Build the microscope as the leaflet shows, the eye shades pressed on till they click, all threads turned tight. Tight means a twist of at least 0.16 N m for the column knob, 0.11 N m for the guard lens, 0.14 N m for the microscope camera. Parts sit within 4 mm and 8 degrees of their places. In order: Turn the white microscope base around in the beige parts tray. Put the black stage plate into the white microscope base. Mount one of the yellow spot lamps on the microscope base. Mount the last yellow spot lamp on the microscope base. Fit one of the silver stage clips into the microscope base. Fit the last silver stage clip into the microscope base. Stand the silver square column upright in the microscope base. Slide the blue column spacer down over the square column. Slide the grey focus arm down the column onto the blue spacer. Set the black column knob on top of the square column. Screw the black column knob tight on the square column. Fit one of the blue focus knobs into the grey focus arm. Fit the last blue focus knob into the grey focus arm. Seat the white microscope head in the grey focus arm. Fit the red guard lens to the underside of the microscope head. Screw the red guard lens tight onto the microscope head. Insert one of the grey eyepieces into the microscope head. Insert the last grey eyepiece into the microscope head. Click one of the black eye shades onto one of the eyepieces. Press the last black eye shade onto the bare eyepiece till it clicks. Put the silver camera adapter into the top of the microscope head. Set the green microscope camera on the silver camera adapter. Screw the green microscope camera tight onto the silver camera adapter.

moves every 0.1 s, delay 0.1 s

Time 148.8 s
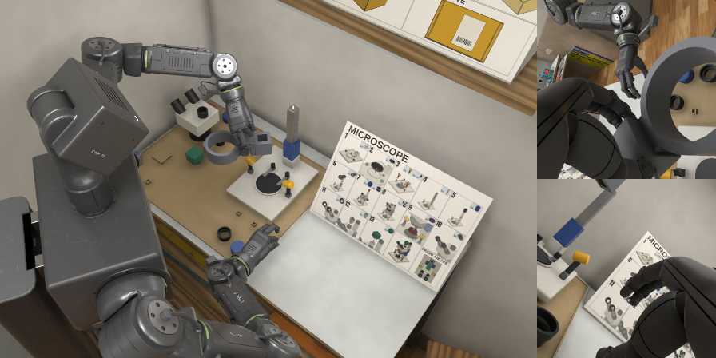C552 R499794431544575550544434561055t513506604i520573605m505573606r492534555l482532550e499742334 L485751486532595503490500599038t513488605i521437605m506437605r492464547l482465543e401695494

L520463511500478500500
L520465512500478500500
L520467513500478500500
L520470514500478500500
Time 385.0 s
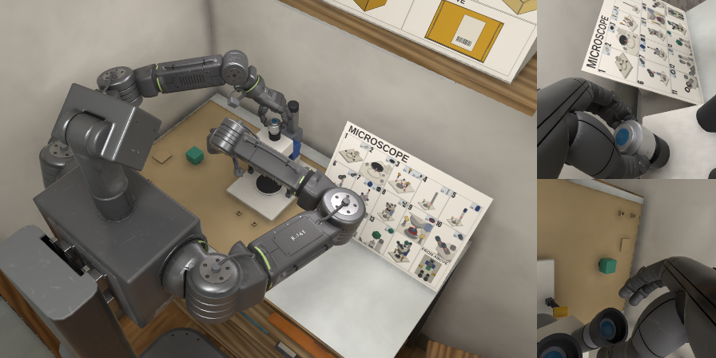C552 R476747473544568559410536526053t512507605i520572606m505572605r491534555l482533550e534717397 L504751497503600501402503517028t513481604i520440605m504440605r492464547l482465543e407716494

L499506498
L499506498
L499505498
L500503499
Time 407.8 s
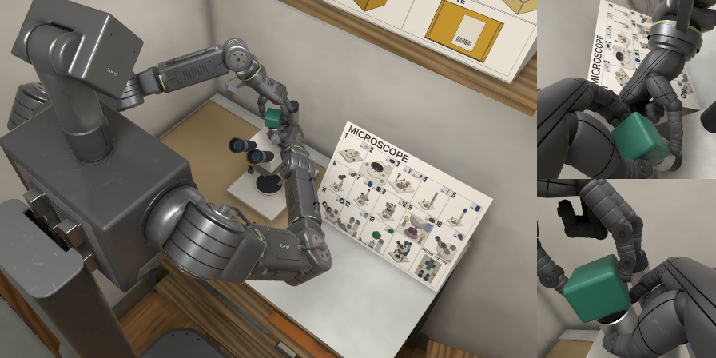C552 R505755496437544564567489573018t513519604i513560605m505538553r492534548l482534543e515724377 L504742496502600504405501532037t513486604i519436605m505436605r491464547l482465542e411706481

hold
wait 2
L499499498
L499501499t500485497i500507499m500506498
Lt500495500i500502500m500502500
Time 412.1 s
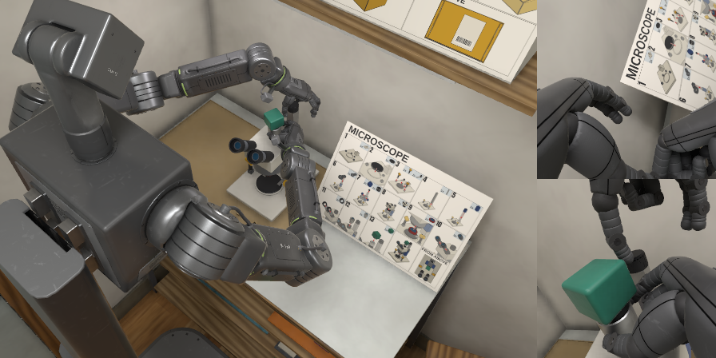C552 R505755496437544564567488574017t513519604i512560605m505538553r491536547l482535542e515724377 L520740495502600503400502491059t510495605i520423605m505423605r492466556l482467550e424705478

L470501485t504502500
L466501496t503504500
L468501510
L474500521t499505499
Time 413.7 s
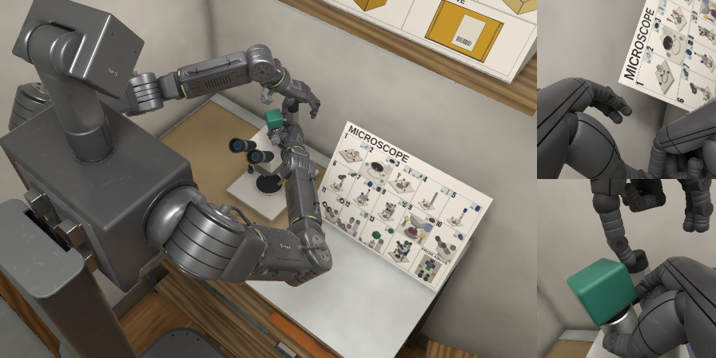C552 R505755496437544564567488574017t513519604i512560605m505538553r491536547l482535542e515724377 L520740494502600504400502491059t510495605i520423605m505423605r492466556l482467550e424705477

L468501489t504503500
L466501500t502505500
L470500514t500505500
L477500522t498505499
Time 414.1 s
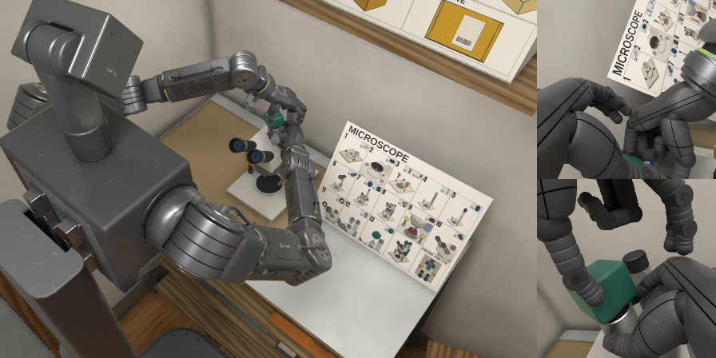C552 R505755496437544564567488573017t513519604i512560605m505538553r491536547l482535542e516724378 L510741491502600504401503490060t516496605i520423605m505423605r492466556l482467550e414709479

L486500519
Lt497503499
L498499502t496501500
hold
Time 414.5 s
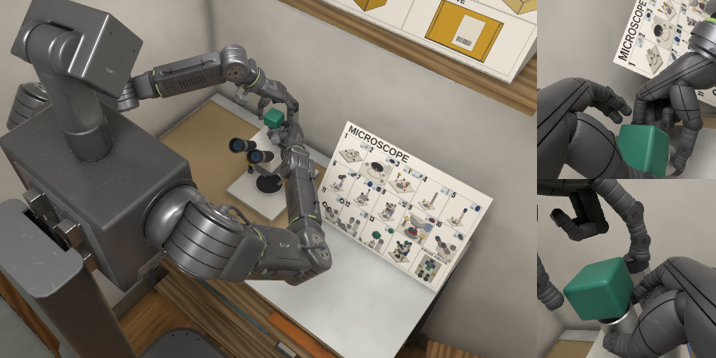C552 R505755496437544564567488573017t513519604i512560605m505538553r491536547l482535542e516724378 L505741496502600503400502490065t514501604i520423605m505423605r492466556l482467550e408708481

Lt498498500
Lt500498500
Rt501531487 Lt501498500
L499500499500495500500
L499501499500487500500t501498500
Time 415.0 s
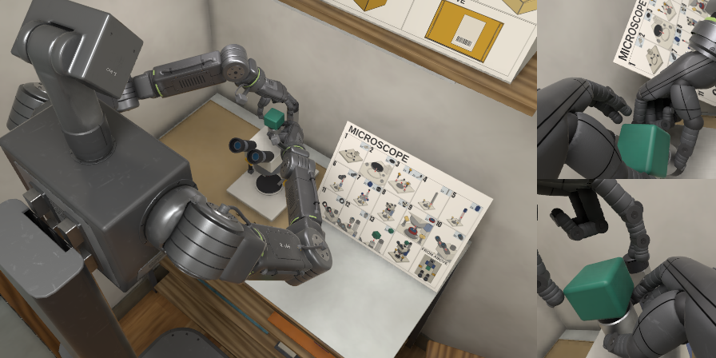C552 R505755496437544564567488574017t512519604i512561605m505538553r491536547l482535542e516724378 L505741496502600503400502490064t512500604i520423605m505423605r492466556l482467550e408708481

L498502499499477499500
L498502499499468499500t501498501
L498502498499464499500t501498501
L498502499500463499500
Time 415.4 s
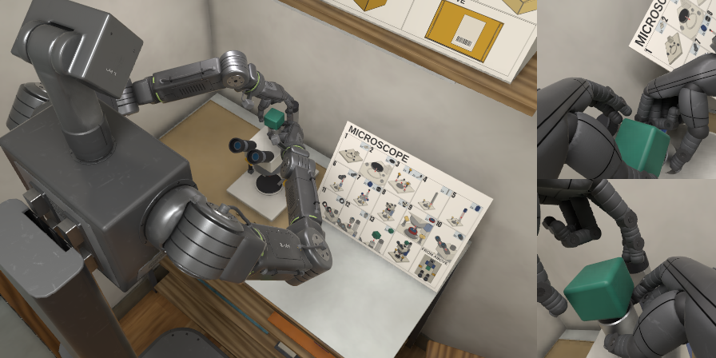C552 R505755496437544564567489574017t512519604i512561605m505538553r491536547l482535542e516724378 L505742497502600502407502463062t513498604i520423605m505423605r492466556l482467550e408710479

L498502499500467499500t500500499
L498501499500474499500t500501499
L498501499500483499500t500497500i500506500m500505500
Lt500494500
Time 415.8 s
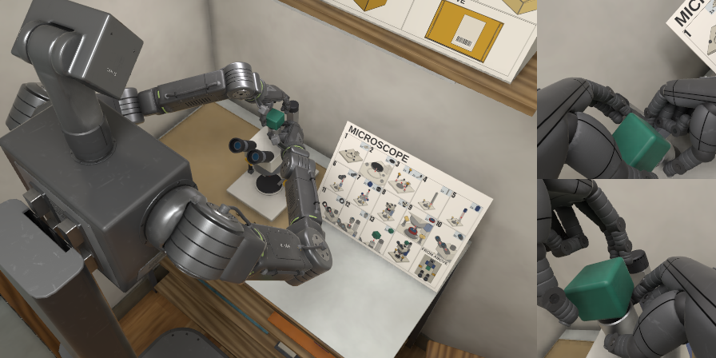C552 R505755496437544564567489574017t512519604i512561605m505538553r491536547l482535542e516724378 L504742496502600502427503432061t513498604i520424605m505423605r492466556l482467550e411715475

L499500499500497500500m500505500
Lt500495500i500505500m500505500
Lt499495500i500505500m500505500
Lt499495500i500505500m500505500
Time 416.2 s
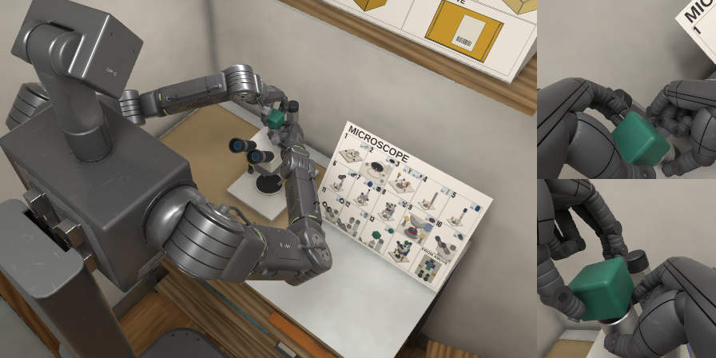C552 R505755496437544564567489574017t512519604i512561605m505538553r491536547l482535542e516724378 L504743497502600502430503429048t513491604i520431605m505430605r492466556l482467550e412715474

Lt500495500i500505500m500505500
Lt500496500i501500500m500505500
Lt500501500i500499500m500505500
Lm500505500
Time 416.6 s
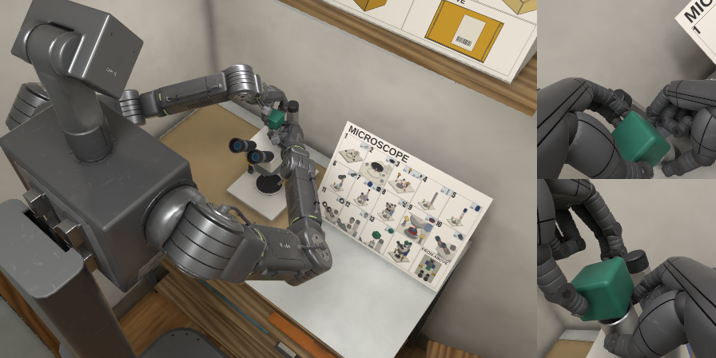C552 R505755496437544564567489574017t512519604i512560605m505538553r491536547l482535542e516724378 L504743497502600502430503429041t513488604i520433605m505436605r492466556l482467550e412715474

Lt501491499i499506500m500504499r500500499l500500499
Lt501480497i499511499m500508498r500500497l501500498
Lt502472493i499514498m500512496
Ll501500498
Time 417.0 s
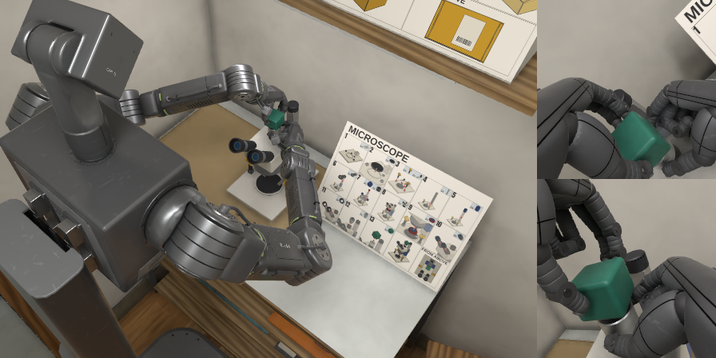C552 R505755496437544564567489574017t512519604i512560605m505538553r491536547l482535542e516724378 L504743497502600502430503429038t513486604i520435605m505437605r492466554l482467549e412715474

Lt502473492i499515497m499515495r500500498l501500498
Lt502473493r500500498
Lr500500498l500500498
hold
Lr500500498l500500498
hold
L500499499500504500500
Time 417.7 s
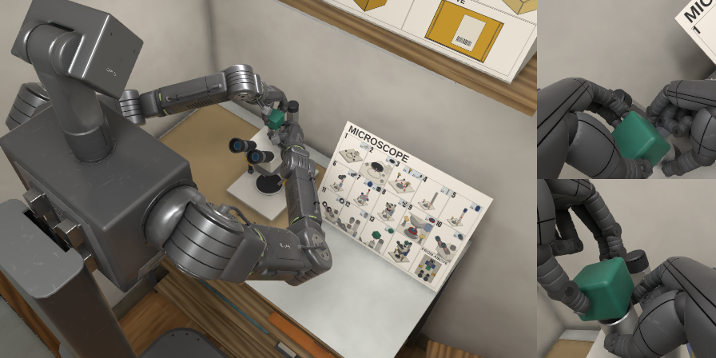C552 R505755496437544564567489574017t512519604i512560605m505538553r491536547l482535542e516724378 L504743497502600502430503429037t513486604i520435605m505437605r492466550l482467545e412715474

L500499499501512501500r500499498l500499499
L500499499501519501500
L499499499501523500500
L499499499500524500500
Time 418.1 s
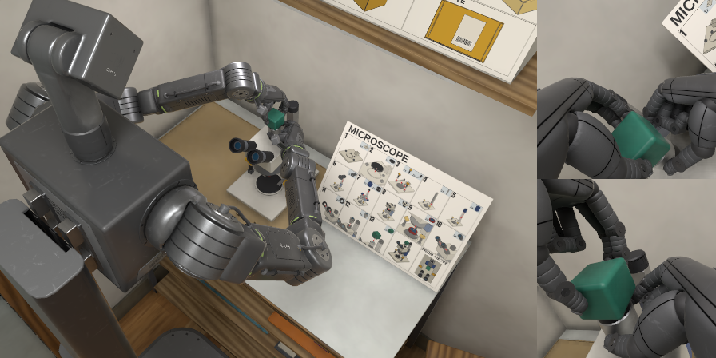C552 R505755496437544564567489574017t512519604i512560605m505538553r491536547l482535542e516724378 L504743496501600503420503440037t513486605i520435605m505437605r492466548l482466544e411714475

L499499499500524500500
L500499499501524501500t501473492r500499499l500499499
L500499498501524500500
L500499499501524500500
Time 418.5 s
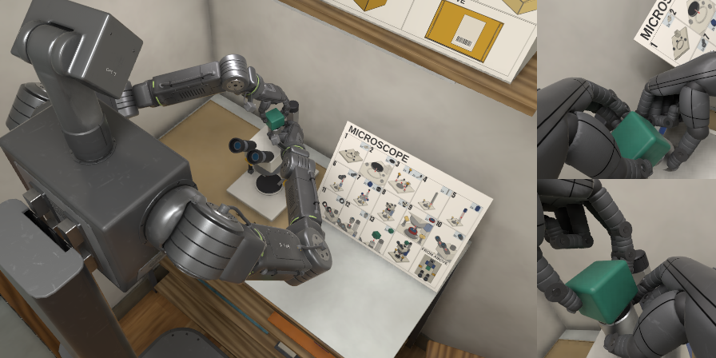C552 R505755496437544564567489573017t512519604i512560605m505538553r491536547l482535542e516724378 L504743496501600503406502465037t513486604i520435605m505437605r492465548l482466543e408712478

L499499499500524500500
L499499499500524501500
L499499499501525501500
L500499499501525501500
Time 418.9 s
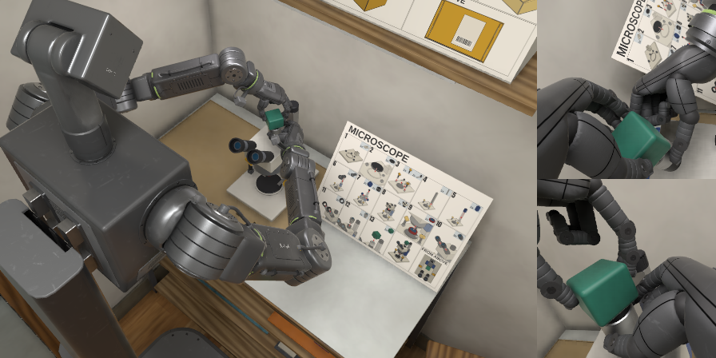C552 R505755496437544564567488573017t512519604i512560605m505538553r491536547l482535542e515724377 L504743496502600503400502492037t514486604i519435605m505438605r492465547l482465543e407709480

L499499498501525500500
L499499498501522500500
L499499498500516500500t497473492m501513496r499499499
L500499498500512500500
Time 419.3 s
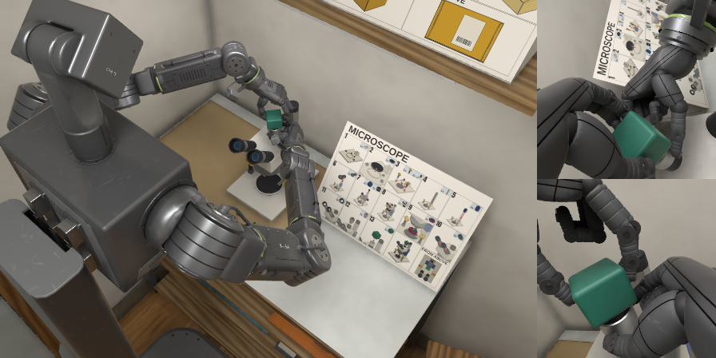C552 R505755496437544564567488573018t513518604i512560605m505538553r491536547l482535542e515724377 L504743496502600504402501520037t516486604i519434605m504438605r492465547l482465543e409706482

L500499498500509501500
R499499499500500500500 L499499499500498500500
Rt500533487i505471490 Lt495473492
L499499499
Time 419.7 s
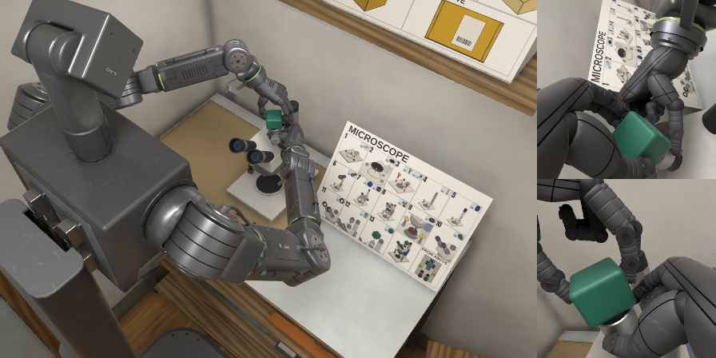C552 R505755496437543565567488573018t513518604i512559604m505538553r491536547l482535542e515724377 L504743497502600504403501525037t515486604i519434605m505438605r491464547l482465543e411705482

hold
hold
Rt499523493i503481494
Rt500506499i501495499
Rt500499500i500501500
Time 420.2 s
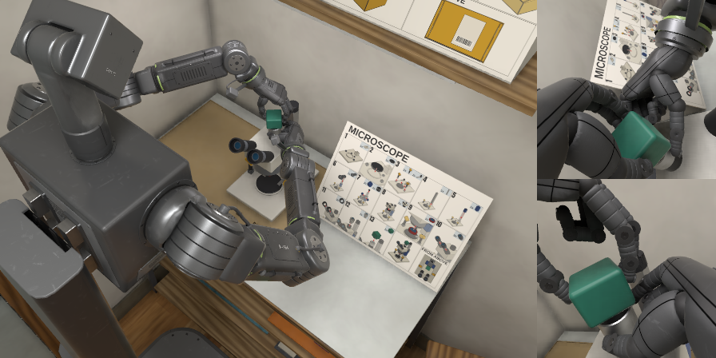C552 R505755496438543565568488573018t513518604i513559605m505538553r491536547l482535542e515724377 L504743497502600504402501522037t514486604i519435605m505438605r491464547l482465543e410706482

R498498498i500502500
Rt499499499i500502500
Rt499498500i500502500
Rt500493500i500506500m500499502r500500501l500500501 Lt504473493i499513497m499515495
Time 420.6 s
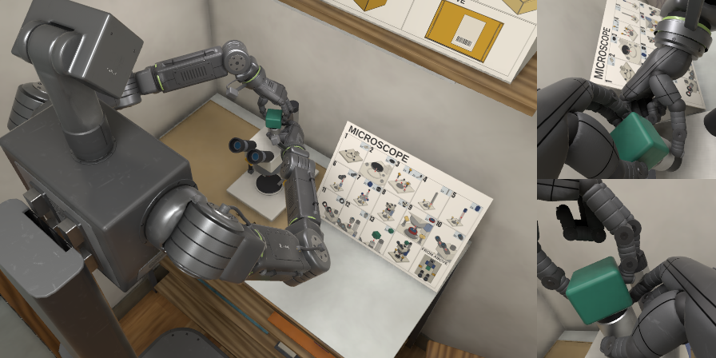C552 R505755496437544565567489573022t513515604i513563605m505538553r491536547l482535542e515724377 L504743496502600504403501523036t508486604i520436605m506437606r491464547l482465543e410706482

Rt500493500i500509500m500500505r500497503l500499502
Rt500495500i500507500m500500505r500498505l500498505 Lt506473493
Rt500499500i500501500m500500505r500499503l500499503
R501498497m500500505r500500502 L499499499501502500500t507473493
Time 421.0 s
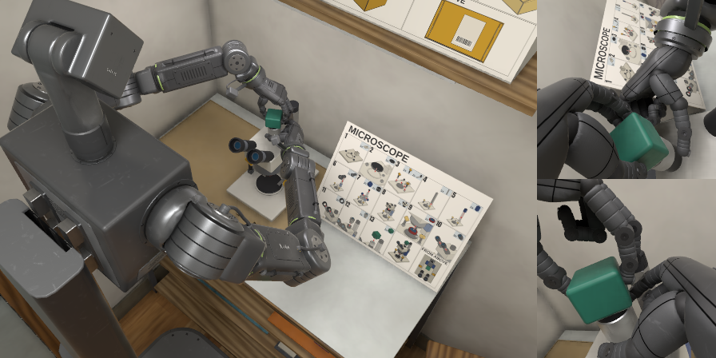C552 R505755496437544565567488573032t513509604i513570605m505537557r491534550l482534545e515724377 L504743496502600504403502523036t508486604i521436605m506437606r491464547l482465543e410706482

R505494492m500499504r500500502l501500501 L499499499501508500500
R510491487 L499499498501515500500
R514489483m500500501 L500499498501520500500
R515488482r500500502l500500501 L500499498501522501500
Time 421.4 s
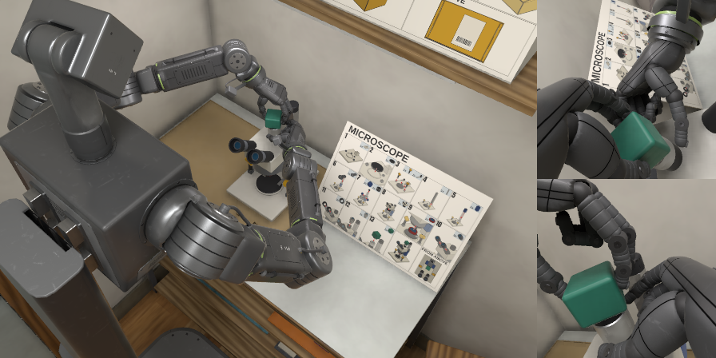C552 R507753494437544564567488573031t513509604i513569605m505536562r491534553l482533547e516724375 L504743497503600504405501530037t511486604i521436605m506437605r491464547l482465543e411705482

R514488483l500500501 L500499498501522501500t505472492
R511489486r500500502l500500501 L500499498501522501500e517487502
R507492490l500500501 L499498499501519500500e515484505
Rl500500501 L499498499500515500500
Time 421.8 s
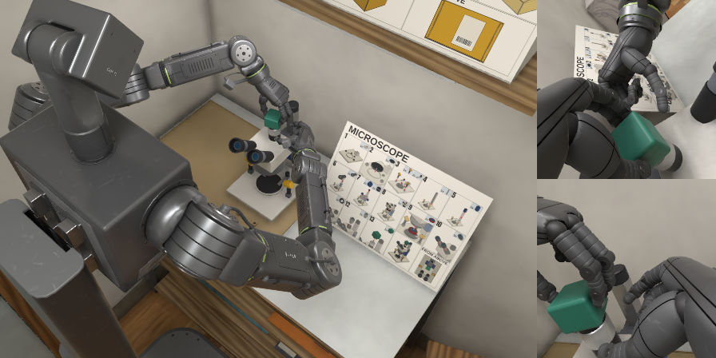C552 R512750489437544565567488573031t513509604i513569605m505537562r492534554l482533548e520724369 L504743496503600505416500554037t512486604i521436605m506437605r491464547l482465543e415702482

Rl500500501 L499498499500509500500
R498499499 Le506494502
Rl501500501
hold
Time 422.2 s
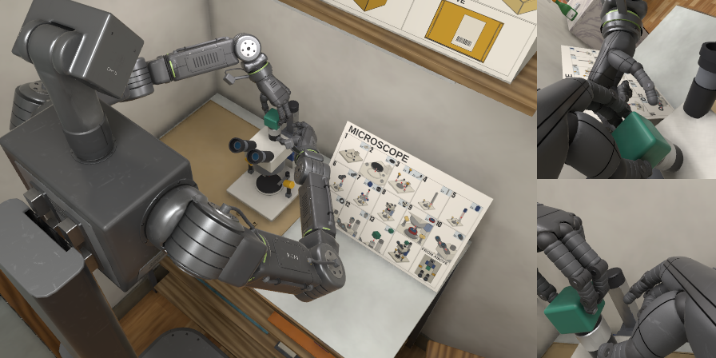C552 R513749488437544565567488573031t513509604i513569605m505537562r492534555l482533549e521723368 L504743496503600504424500565037t512486604i521436605m506438605r491464547l482465543e418699483

Lt505472492i498514497m498514495
L499499498500502500500
L499499498500506500500e508493501
L499499498500510500500
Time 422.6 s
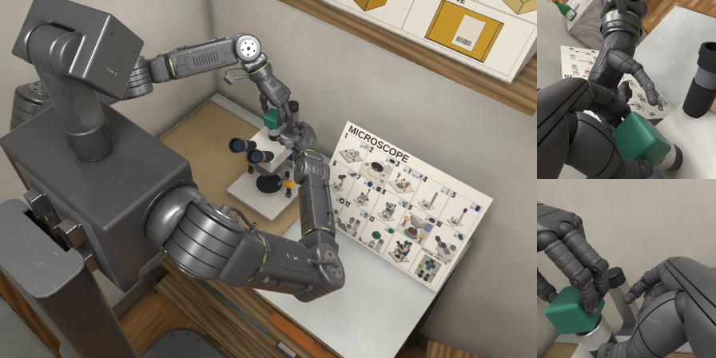C552 R513749488437544564567488573031t513509604i513569605m505537562r492534555l482533550e521723368 L504743496503600504424500566037t514486604i520436605m505438605r491464547l482465543e418698484

hold
Lt501481496i499509499m500508498
Lt500495500i500502500m500502500
Lt500501500i500499500m500499500
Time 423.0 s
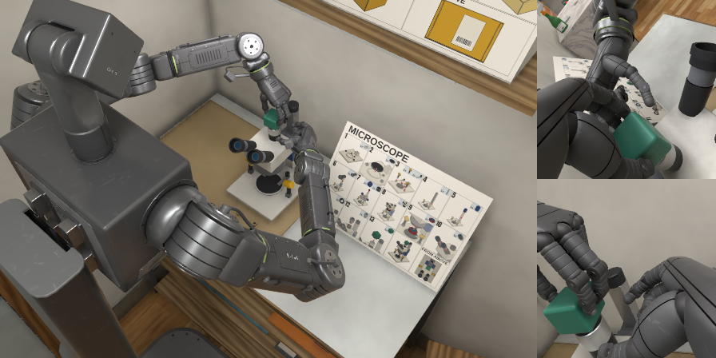C552 R513749488437544565567488573031t513509604i513569605m505537562r492534555l482533550e521723368 L504743496504600504430500572037t514487604i520436605m505438605r491464547l482465543e420696484

L499499499t500501500i500499500m500499500
Lt500501500i500498500m500498500
Lt500502500i500498500m500498500
Lt500506500i500493500m500493500r500500501l500500501
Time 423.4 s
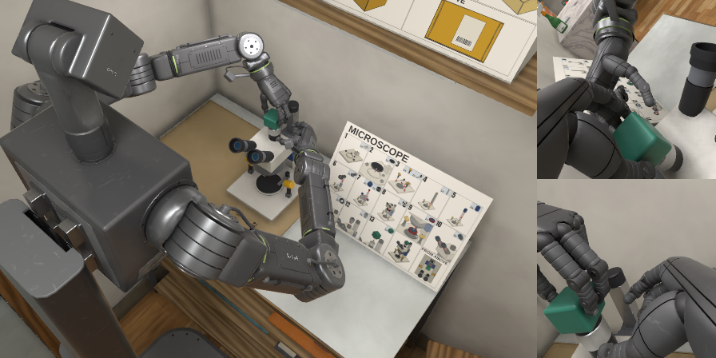C552 R513749488437544565567488573031t513509604i513569605m505537562r492534555l482533550e521723368 L504743496504600504430500572041t514489605i520433605m505436606r491464547l482465543e420696484

Lt499507500i500491500m500491500r501503503l501502502
Lt499505500i500494500r500502505l500502504
Li500499500r500501503l500501503
R498499493499499498500 L499495499t499500500r500500502l500500502e502493503
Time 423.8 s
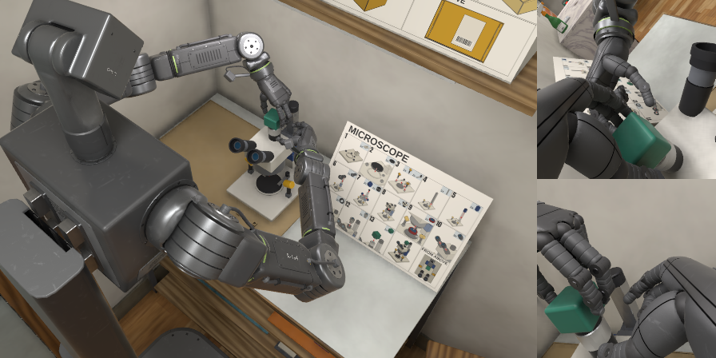C552 R513749488437544565567488573031t513509604i513569605m505537562r492534555l482533550e521723368 L504742496504600504430500572056t514495605i520425605m505428606r492466550l482467545e420696484

R495501476497496491500 L499484498r500499503l501500501e499485507
R492504457494493483500 L498470497501500502500l501500501e497473512
R491505439493492475500 L496457493501500506500r500499503l500500501e498461514
R491505429492493469500 L493450490502501509500r500500502l500500501e501454514
